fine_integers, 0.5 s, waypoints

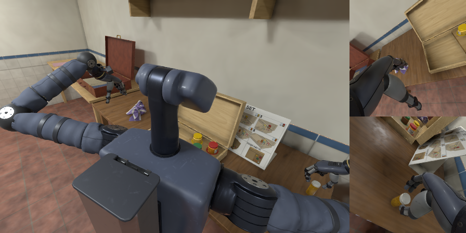R 511 -516 81, 0 0 -100, 29 96 0, 42, tips 15 19 124, 24 76 125, 6 75 125, -10 40 66, -21 39 60. L 310 452 354, 0 0 -100, -100 0 0, 96, tips 15 12 123, 21 -106 124, 4 -106 125, -13 -107 122, -28 -104 102. Base. Camera -229 -176 708, 76 40 -51, 48 -88 2
51126,-51619,8133,-4589,-31056,-26,4217,1521,1852,12377,2386,7597,12523,646,7542,12523,-984,3995,6577,-2150,3907,5976,31028,45212,35430,22210,-22217,-2,9600,1502,1197,12309,2112,-10565,12424,399,-10619,12530,-1256,-10691,12154,-2815,-10436,10223,0,0,0

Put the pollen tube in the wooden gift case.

51090,-51602,6351,-4598,-31069,-34,3923,1530,1931,12373,2360,7423,12522,644,7358,12488,-981,4014,6644,-2041,3906,5939,31015,45235,35419,22215,-22214,-1,9600,1502,1197,12309,2112,-10564,12424,399,-10618,12530,-1257,-10691,12154,-2815,-10436,10223,-5,-5,5
